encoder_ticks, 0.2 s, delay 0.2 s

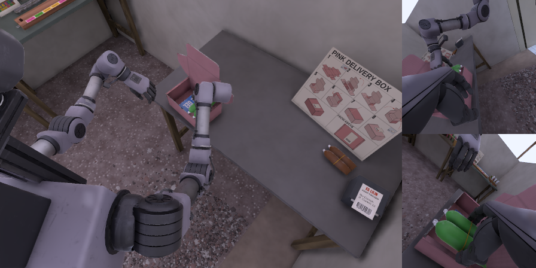R joints 30 7 88 33 -86 -46, 611 -239 922, 10 -2 -99, 65 76 5, 65, tips 15 6 124, 24 86 125, 5 87 125, -14 86 121, -35 81 110. L joints 54 -4 37 -143 97 78, 603 24 954, 4 -6 -100, 29 95 -5, 31, tips 15 -23 124, 23 -70 125, 5 -70 125, -13 -70 122, -33 -71 109. Torso joints 482. Base. Camera -6 -350 1810, 46 10 -88, 10 -99 -6
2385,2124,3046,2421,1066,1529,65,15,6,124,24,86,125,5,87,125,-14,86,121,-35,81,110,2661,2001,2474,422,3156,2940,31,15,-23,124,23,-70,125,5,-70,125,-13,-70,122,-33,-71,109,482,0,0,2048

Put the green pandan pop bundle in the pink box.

2417,2082,3001,2356,1085,1510,50,14,15,124,24,82,125,5,84,125,-14,84,121,-35,81,110,2665,2002,2469,423,3155,2938,32,15,-23,124,23,-69,125,5,-70,126,-13,-71,122,-33,-71,109,482,0,0,2048
